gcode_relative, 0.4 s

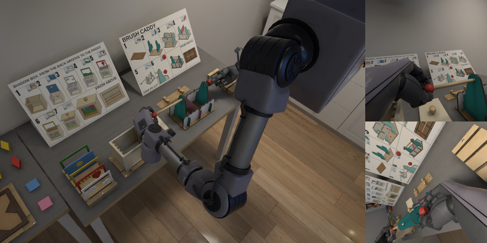R 399 -95 960, 4 100 0, 60 -2 -80, 16, tips 15 31 124, 22 63 125, 5 61 125, -12 43 56, -28 40 51. L 413 246 969, 37 -62 -69, -87 3 -50, 16, tips 15 -32 124, 22 -65 126, 5 -61 125, -12 -43 56, -28 -40 51. Base. Camera -137 674 1828, 41 -46 -79, -70 -72 5

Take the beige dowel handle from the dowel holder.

T1 G91 G1 X0.0 Y0.0 Z0.0 A0.0 B0.0 C0.0 S0.9
T2 G91 G1 X-4.2 Y-35.4 Z-3.9 A-1.3 B0.0 C0.6 S0.6
